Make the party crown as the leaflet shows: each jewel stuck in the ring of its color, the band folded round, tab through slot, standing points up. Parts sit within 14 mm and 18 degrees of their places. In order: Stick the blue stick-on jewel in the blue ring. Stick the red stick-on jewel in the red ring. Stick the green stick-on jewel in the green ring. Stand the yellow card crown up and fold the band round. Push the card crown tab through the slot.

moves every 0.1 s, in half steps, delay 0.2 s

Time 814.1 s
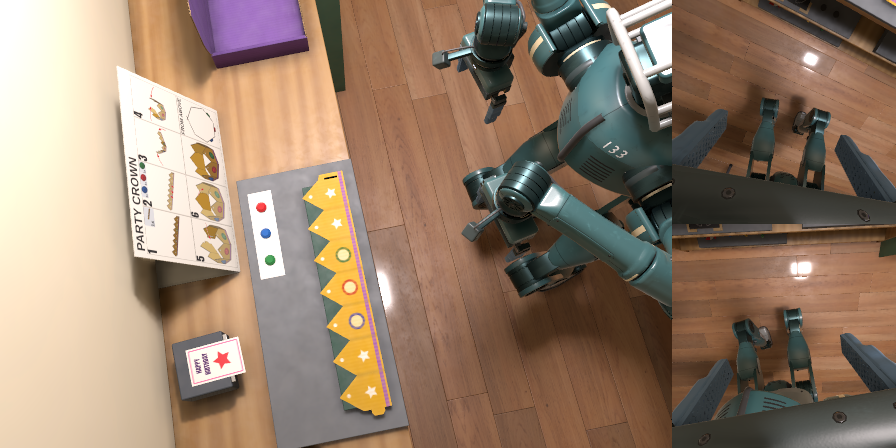C572 R550766398501600499463501593110e562728470 L556774332500600500462500593110e619732294

hold
R500496500 L500496500
R500486500e500486500 L500486500e500486500
R500472500e500470500 L500472500e500472500
R500460500e500460500 L500460500e500460500
R500452500e500458498 L500452500e500456502
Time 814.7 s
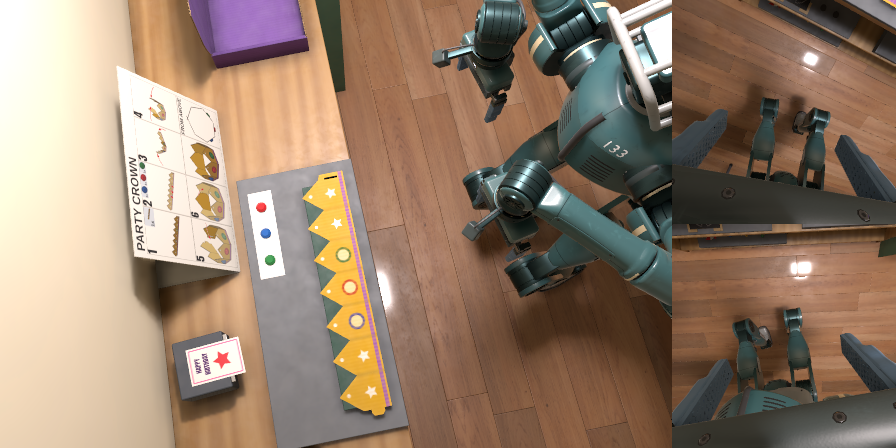C572 R550763398501600499463501593110e562725470 L556771332500600500462500593110e618730294

R500448500e502456498 L500448500e500454502
R502452500e500456498 L500452500e500456500
R500456500e500456500 L500456500e500456500
R500460500e500458500 L500460500e500458500
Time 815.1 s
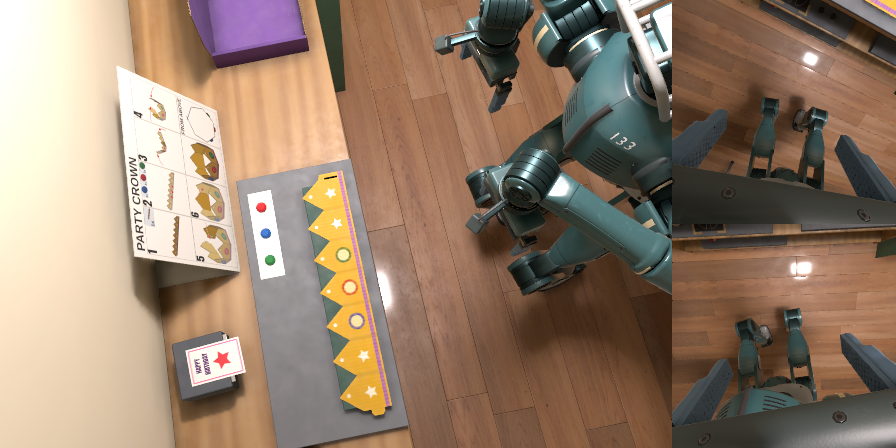C572 R550752398501600499463501593110e562716470 L556761332500600500462500593110e619720294

R500458500e500458500 L500458500e500458500
R500458500e500458500 L500458500e500458500
R500456500e500458500 L500456500e500458500
R500458500e500458500 L500458500e500458500
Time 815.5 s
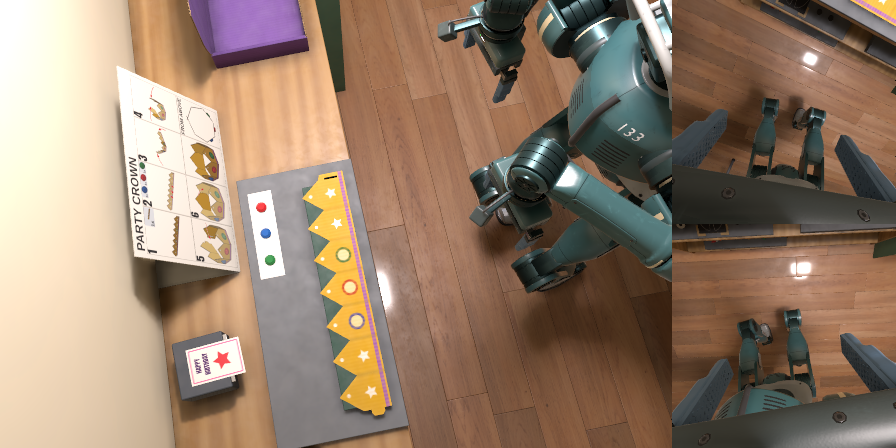C572 R550743398501600499463501593110e562707470 L556752332500600500462500593110e619711294

R500460500e500458500 L500460500e500458500
R500460500e500458500 L500460500e500458500
R500460500e500458500 L500458500e500458500
R500466500e498460502 L500466500e500460498
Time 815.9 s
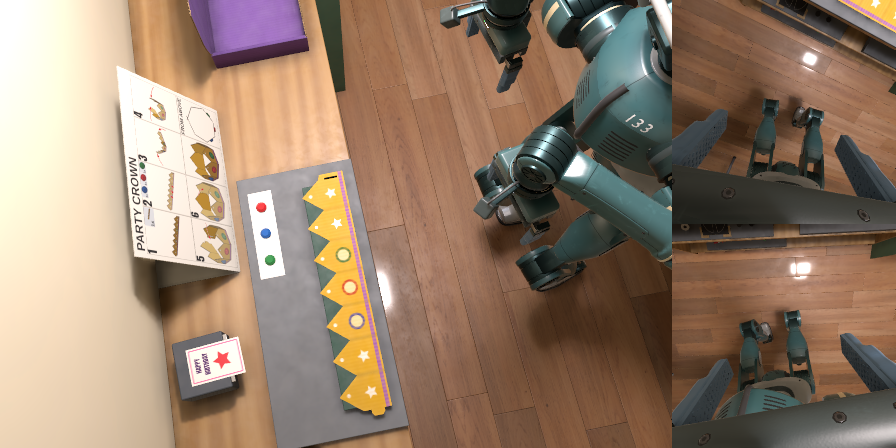C572 R550734398501600499463501593110e562698470 L556743332500600500462500593110e619702294

R500478500e499468504 L500478500e499468496
hold
hold
hold
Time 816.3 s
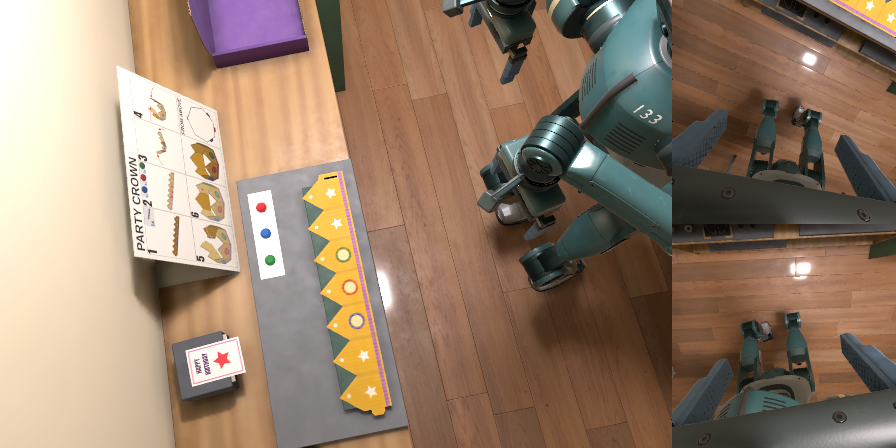C572 R550729398501600499463501593110e562691470 L556738332500600500462500593110e619696293

hold
hold
B501501500
B504504498
B510509495
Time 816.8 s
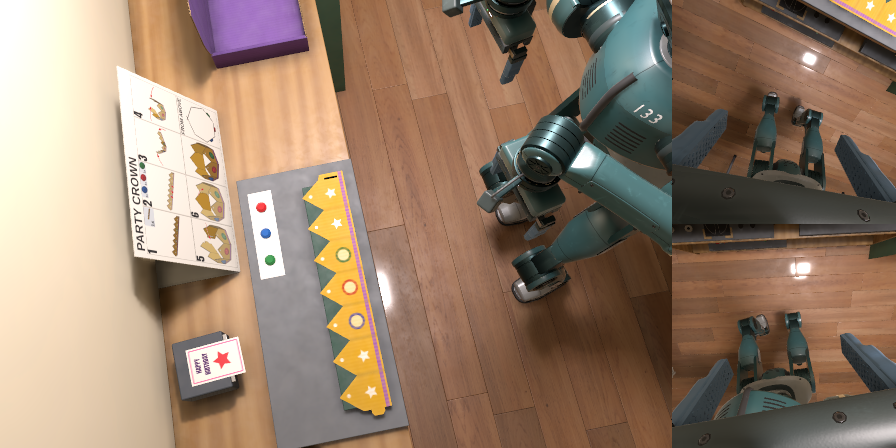C572 R550730398501600499463501593110e562692470 L556738332500600500462500593110e618696293

B518515492
B525521489
B530525486
B535529484
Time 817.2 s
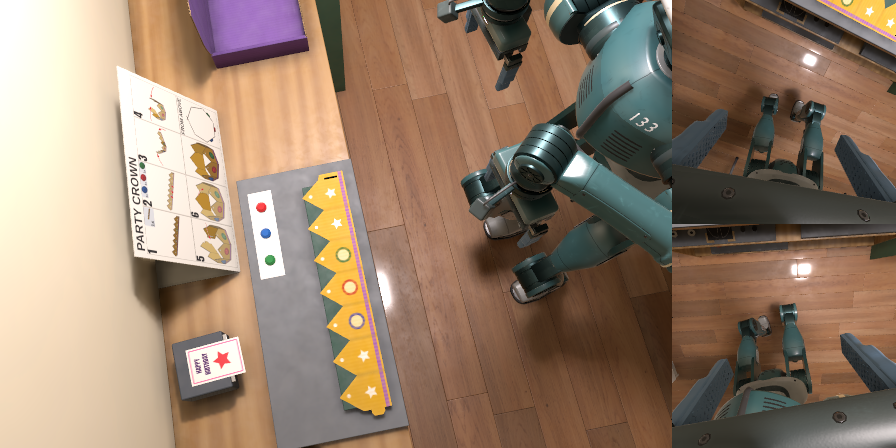C572 R546729392500600499465501594110e559692464 L551738326500600500464500593110e612696286

B538532483
B541535481
B543536480
B543536480
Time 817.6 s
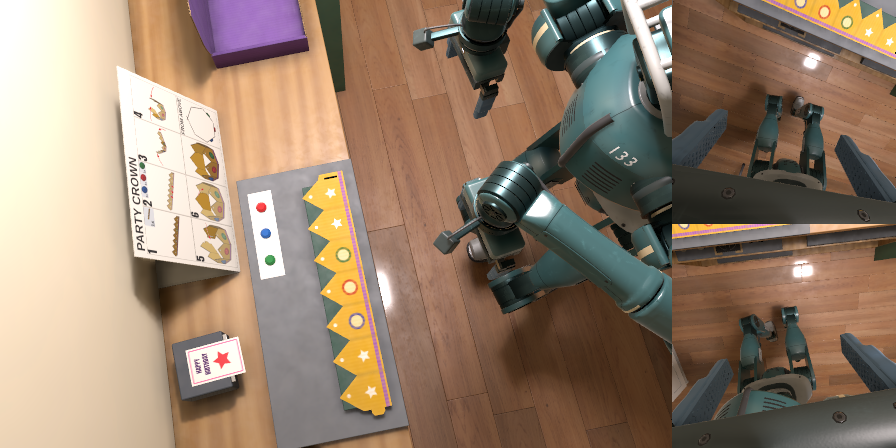C572 R536729379500600499470501595110e553692450 L537738313500600500469500595110e597696270

B543536481
B540534482
B537531483
B533528485
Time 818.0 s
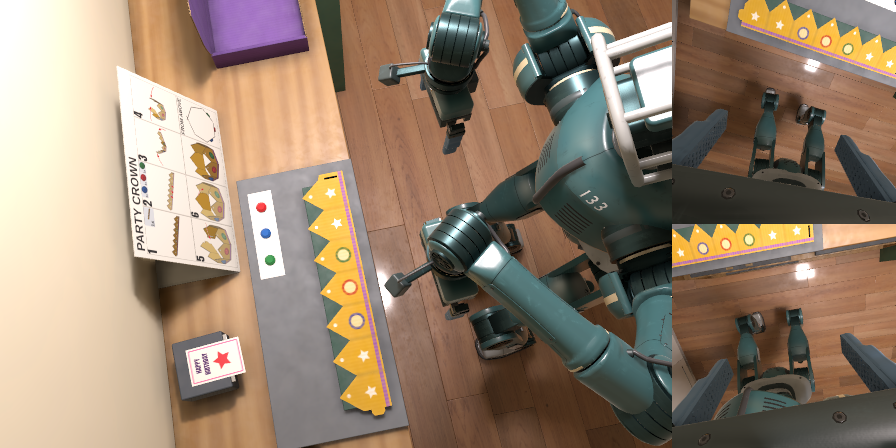C572 R524730364501600499475501597110e545692434 L521738297500600500474500597110e578696252

B529524487
B523519490
B516513492
B509508495
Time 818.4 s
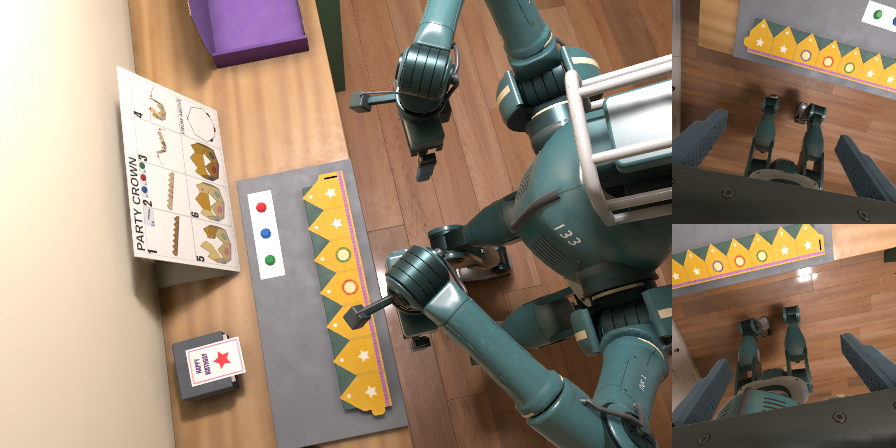C572 R515730354501600499479501598110e538692424 L509738288500600500478500598110e565696240

hold
hold
hold
hold
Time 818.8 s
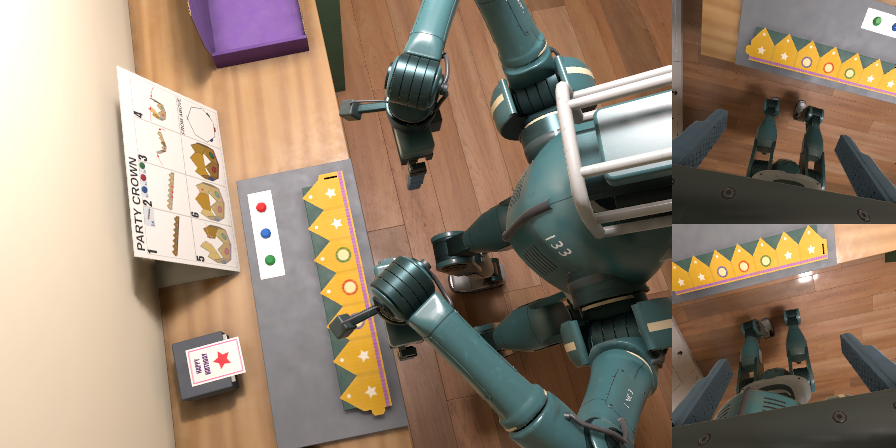C572 R513729352500600499480501598110e537692422 L507738287500600500479500598110e562696238

hold
hold
hold
R474536499500500500460 L501526492506500501460
R447572499500500500460 L502552484514500502460
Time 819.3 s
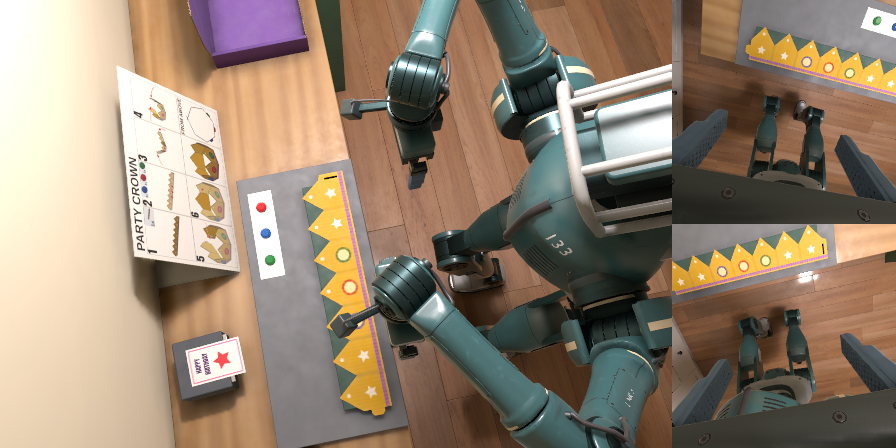C572 R513729352500600499480501598110e537692422 L507738287500600500479500598110e562696238

R433590499500500500460e462528499 L501566480519500504460
R433588499500500500460e463526495 L503564479519500504460
R437586500500500500460e461528493 L506562481519500504460
R437586500500500500466e461532491 L504562481519500504460
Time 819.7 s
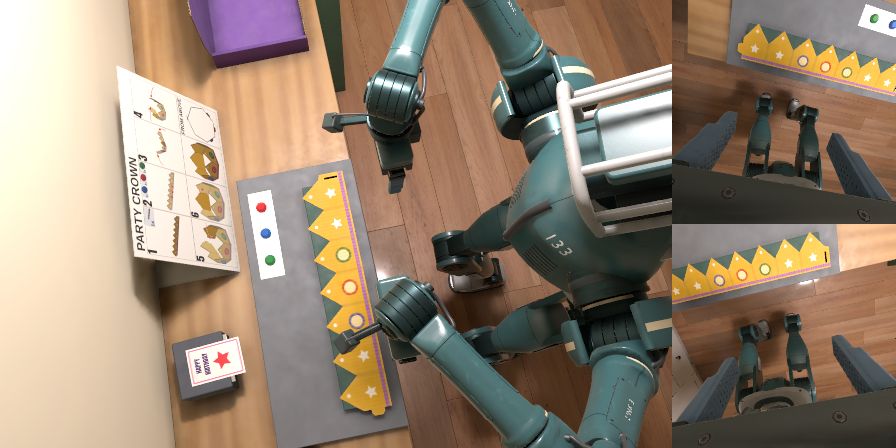C572 R502744352501600499480501598085e530697422 L508749283498600510479490597083e565704227

R434590501e460534487 L503564479519500504460
R435588498e460534485 L503562479517500504460
R437584500500500502500e461534483 L504560481517500504462
R437586500e461538481 L503562479519500504500
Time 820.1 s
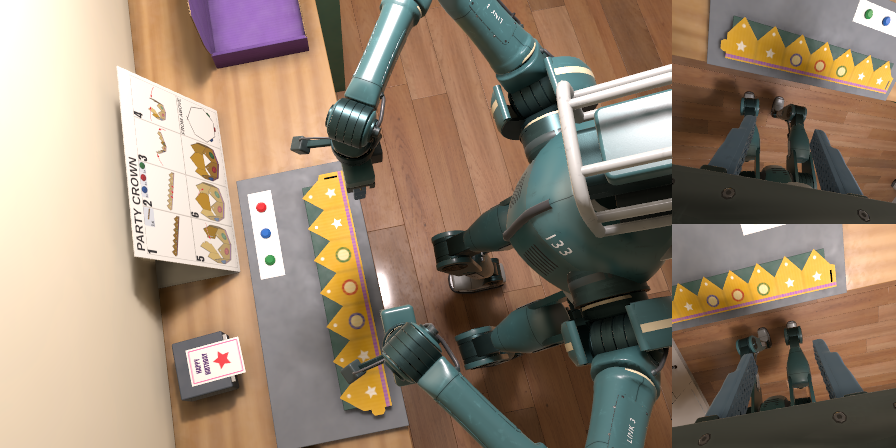C572 R489762352501600499480501598049e521704419 L508762279495597523480477595047e569713218

R435588498e461542477 L503562479519500504500
R435588498e460542475 L503562479519500504500
R436586500 L504560481517500504500
R436584500e461558477 L503560479517500504500
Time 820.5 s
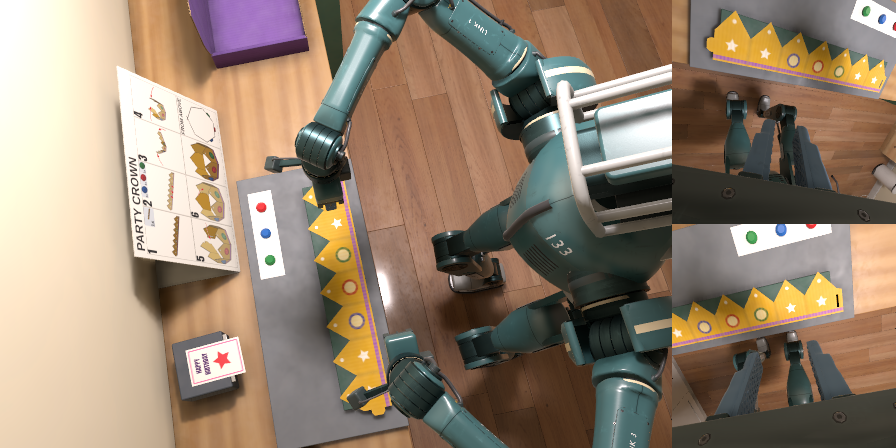C572 R475781352501600500480501598047e512713414 L509775275493593535480464591014e574724210

R435586498e461570477 L503562479517500504500
R435586498 L501562480519500504500
R435588498 L503562479519500504500
R435586498500500502500 L503560479517500504500e522538487
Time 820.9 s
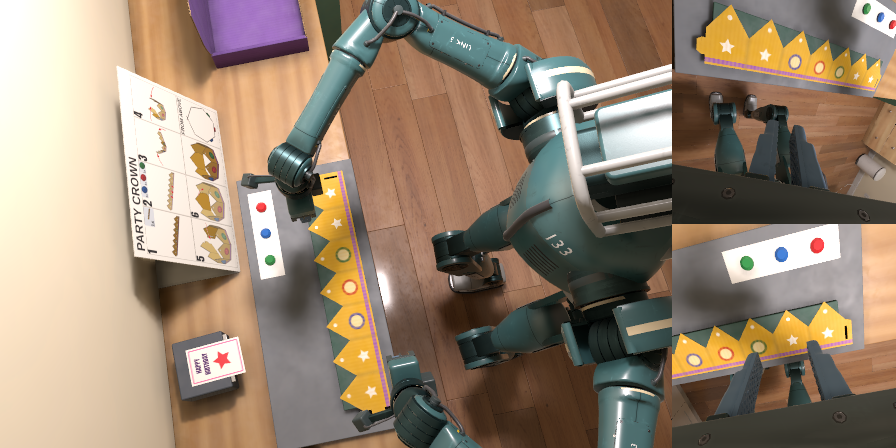C572 R461799352501600500480501598047e504726408 L510788271490588547482452586014e579734205

R437586498 L503560479517500504500
R437586500 L501558480517500504500
R447580499 L502548484515500504500
R462572499 L502534488510500503500
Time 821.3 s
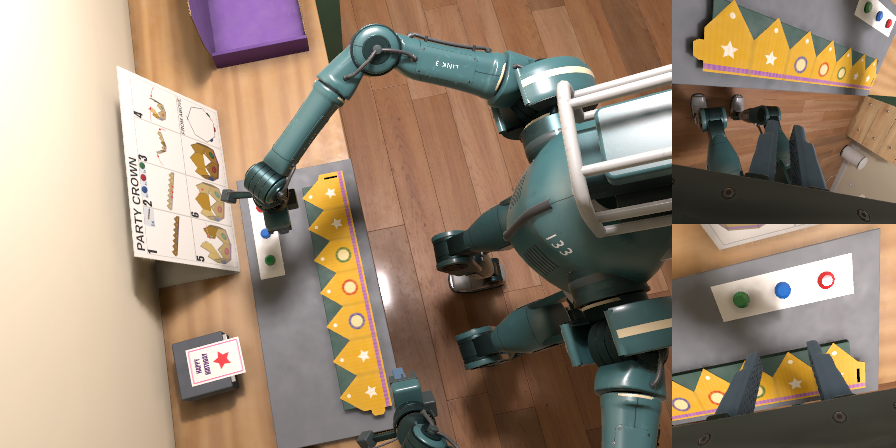C572 R448818352500600500480500598047e499741399 L511802267488581558483441579014e584743203

R478556499 L501520492
R490536499 L500508498502500500500
R498516498
hold
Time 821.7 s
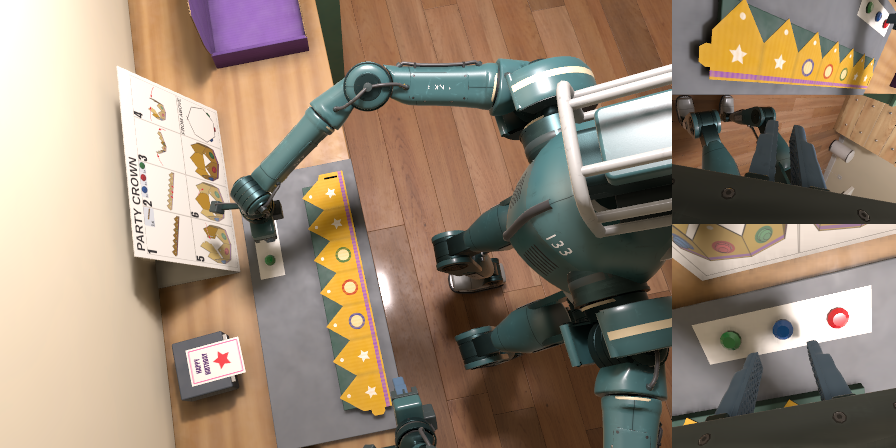C572 R441831352500600500480500598047e498751393 L511808264487577563484436575014e585745202

hold
hold
hold
R496502501
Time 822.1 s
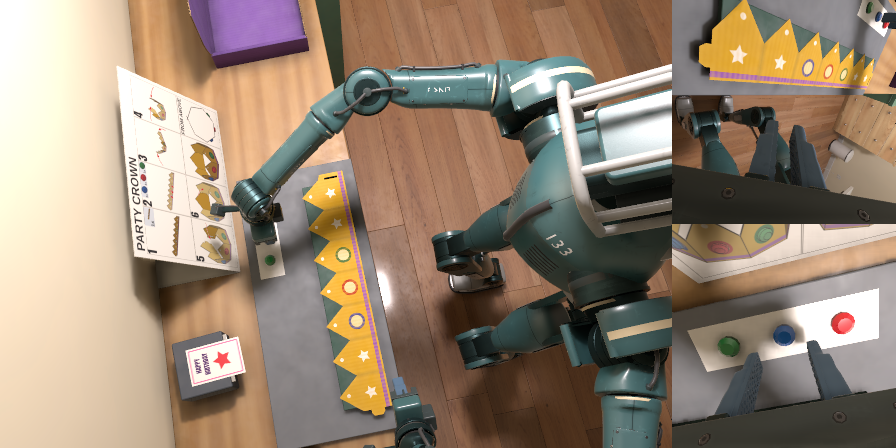C572 R441833351500600500481500598047e498751393 L511808264487577563484436575014e585745202

R492506499
R490508497
R492508499502500500500
R496508501
R498510500
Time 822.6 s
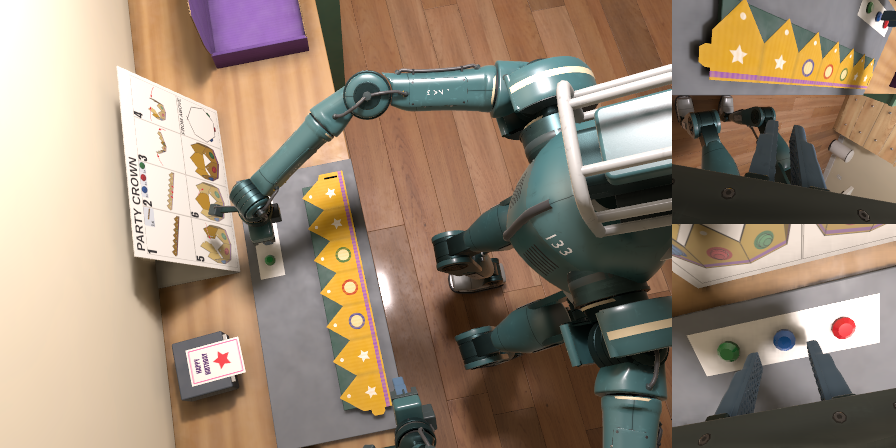C572 R439834351500600500481500598047e498753390 L511808264487577563484436575014e585745202

R500510500
R500510500
R500508500
R500508500
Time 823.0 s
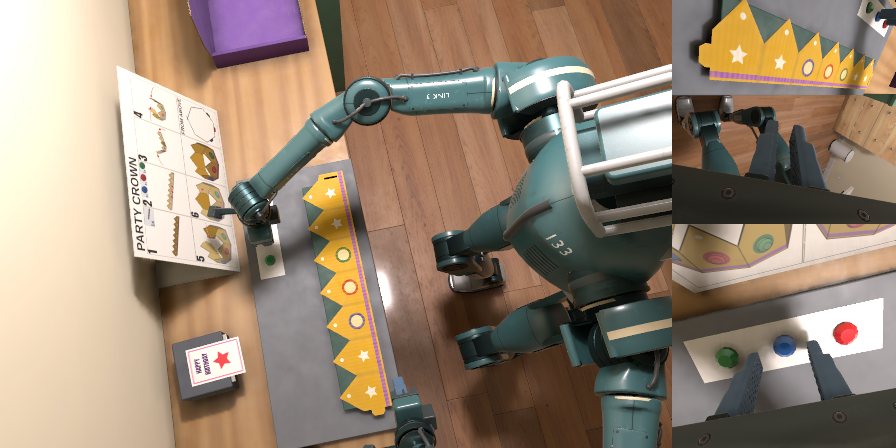C572 R439836351500600500481500598047e498755390 L511808264487577563484436575014e585745202

R500506500
R500506500
R500508500
R500508500
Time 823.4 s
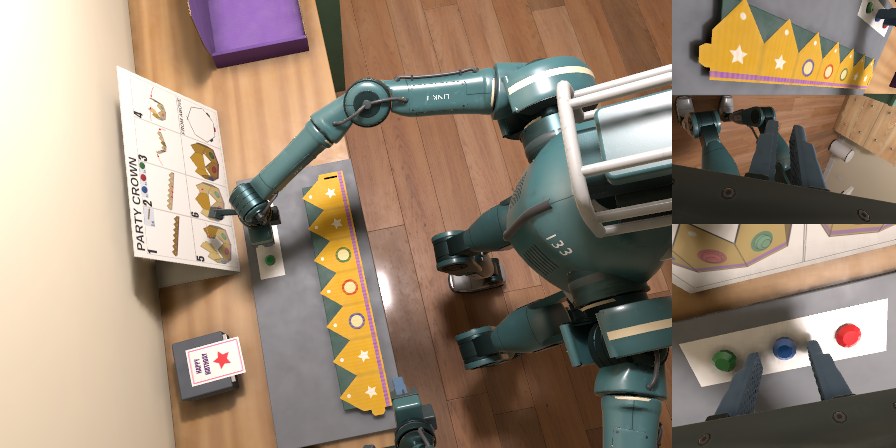C572 R439837351500600500481499598047e498756389 L511808264487577563484436575014e585745202

R500508500
R500506500
R500506500
R500506500
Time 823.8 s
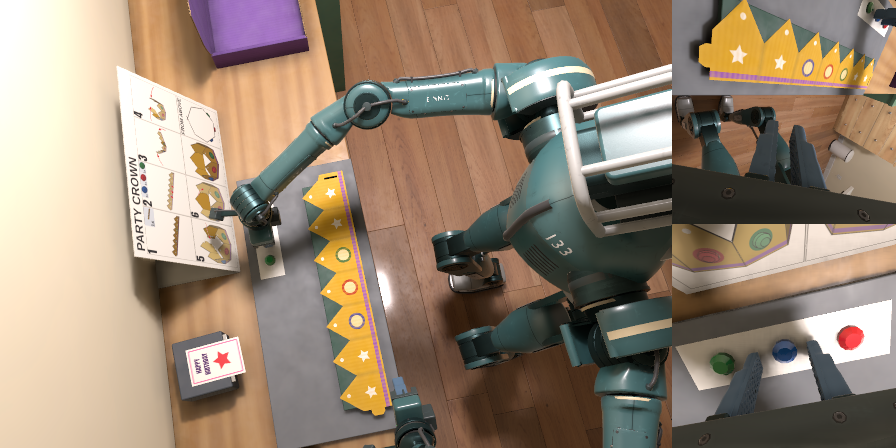C572 R439839351500600500481500598047e498757389 L511808264487577563484436575014e585745202

R500508500
R500508500
R500500500
hold
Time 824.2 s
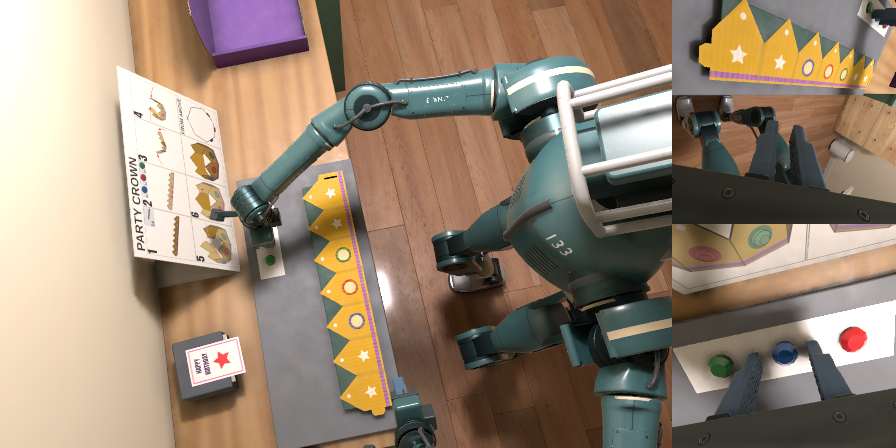C572 R439840351500600500481500598047e498758388 L511808264487577563484436575014e585745202

hold
hold
hold
hold
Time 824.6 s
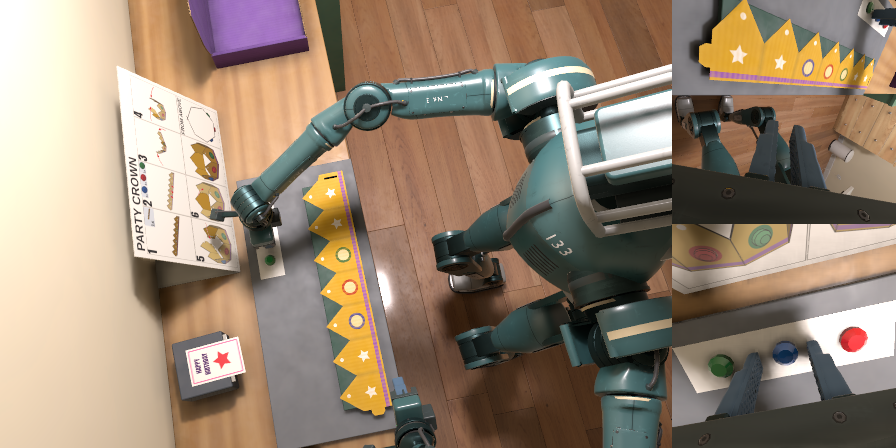C572 R439840351500600500481500598047e498758389 L511808264487577563484436575014e585745202

R498498500
R498496500500500498500
R498496500
R498500500
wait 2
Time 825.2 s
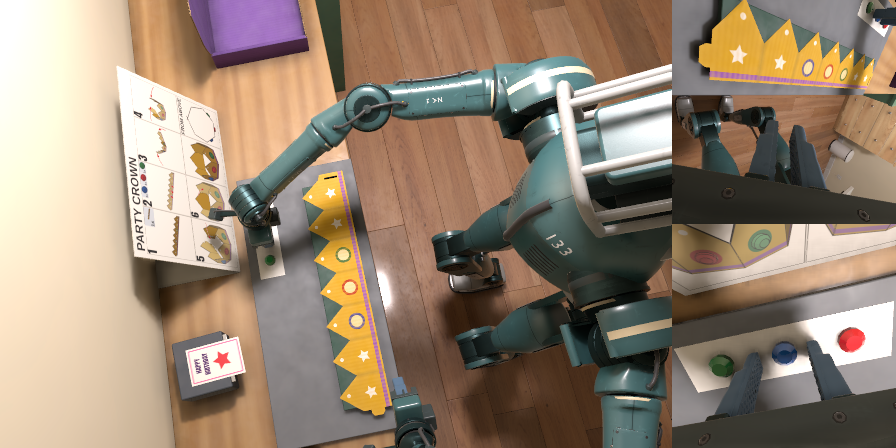C572 R438839351501600500481500598047e498758388 L511808264487577563484436575014e585745202

hold
R500500500500500500468
hold
hold
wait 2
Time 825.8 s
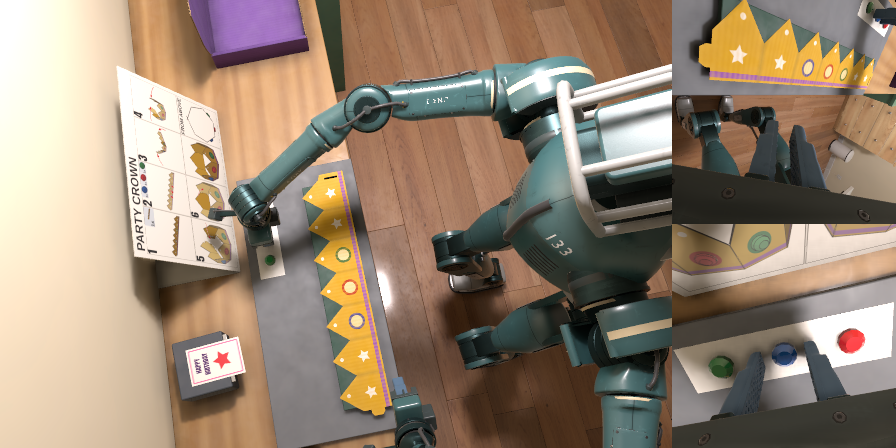C572 R438839351501600500481500598032e498758388 L511808264487577563484436575014e585745202

hold
hold
hold
R505476493
R514454484
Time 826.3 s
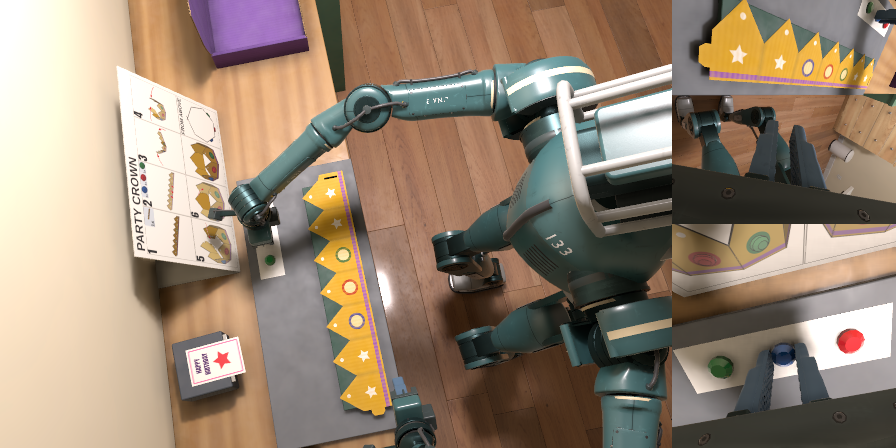C572 R438839352501600500481500598024e498758388 L511808264487577563484436575014e585745202

R532450470498500502500
R552470453
R565486441
R570494434
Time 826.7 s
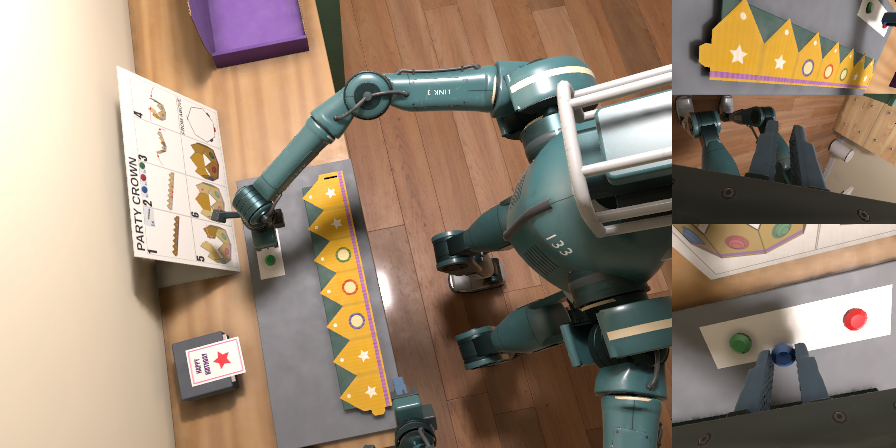C572 R445831345499600500481500598023e498750392 L511808264487577563484436575014e585745202

R574498432
R572498432e503478473
R574500430e503478463
R574500432
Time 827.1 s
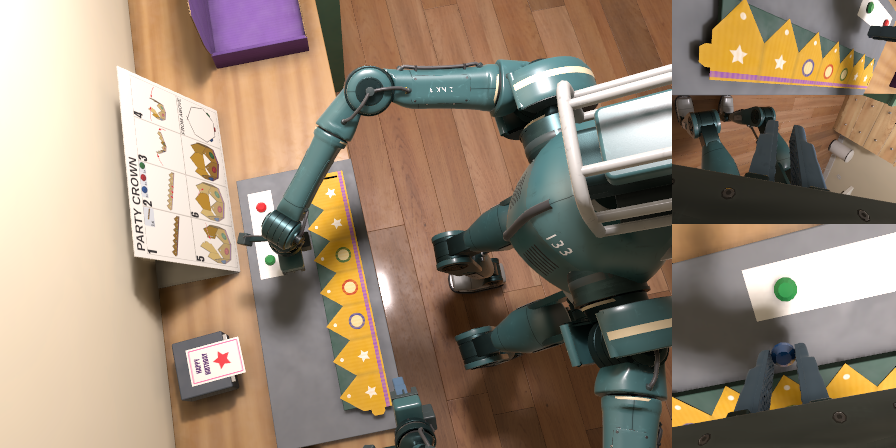C572 R460830331500600500481500598023e498745388 L511808264487577563484436575014e585745202

R574500432
R574498430
R574500430
R574502432
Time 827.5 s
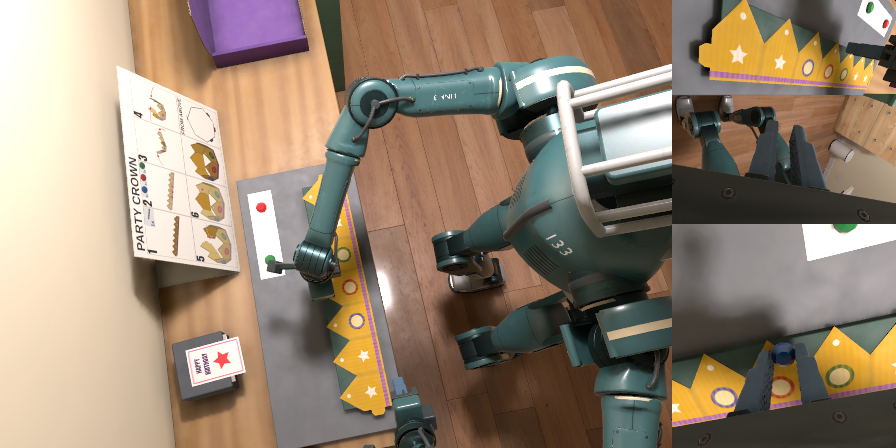C572 R475830317500600500481500598023e499742379 L511808264487577563484436575014e585745202

R567504439
R557508446
R539510463
R525510477e507502477
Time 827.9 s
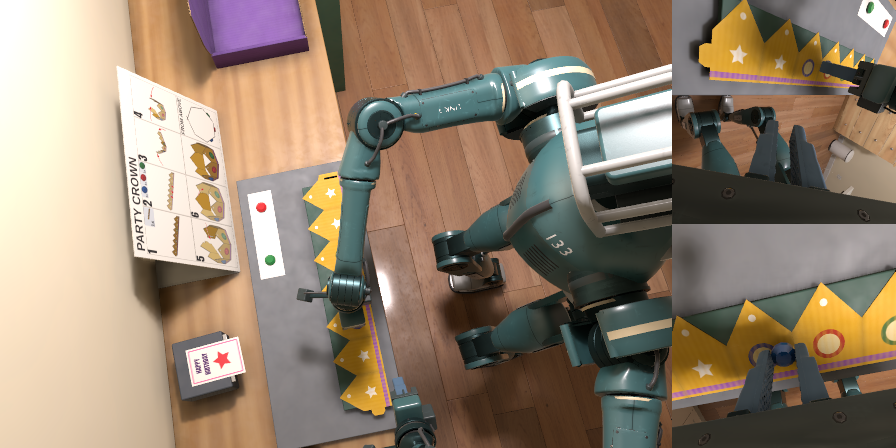C572 R489831304500600500481500598023e501742369 L511808264487577563484436575014e585745202

R511506491e505496489
hold
hold
hold
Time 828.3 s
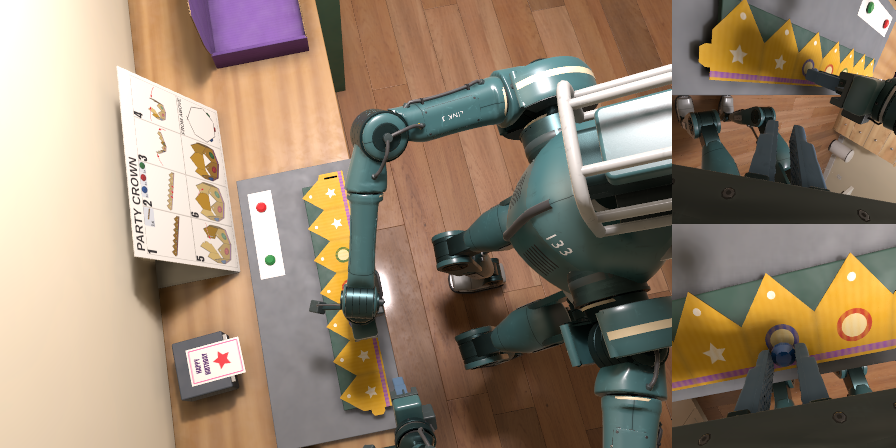C572 R493833301500600500481500598023e502742366 L511808264487577563484436575014e585745202

R494508499
R488516500
R490520501
R496516501
R500512500
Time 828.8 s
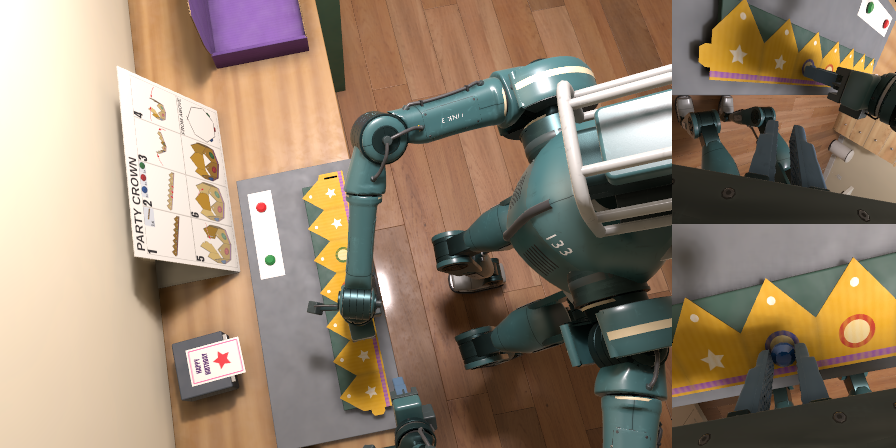C572 R491835301500600500481500598023e502744365 L511808264487577563484436575014e585745202

R500508500
R500508500
hold
hold
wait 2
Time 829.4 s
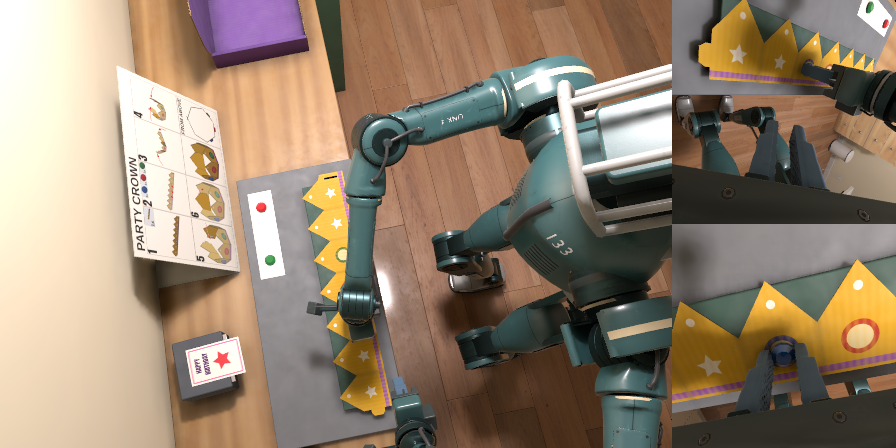C572 R491836301500600500481500598023e502745365 L511808264487577563484436575014e585745202

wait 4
R500498500
R500490500
hold
R500494500
hold
hold
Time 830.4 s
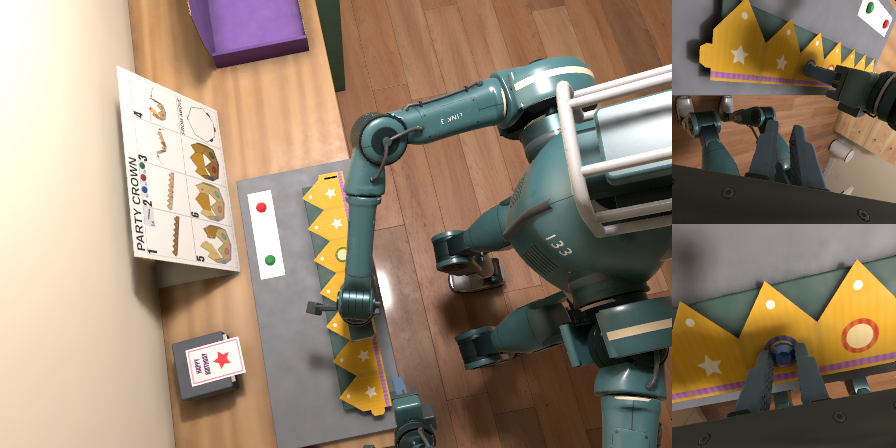C572 R491835301500600500481500598023e502744365 L511808264487577563484436575014e585745202

hold
R500504500
R500508500498500500510
R500508500
hold
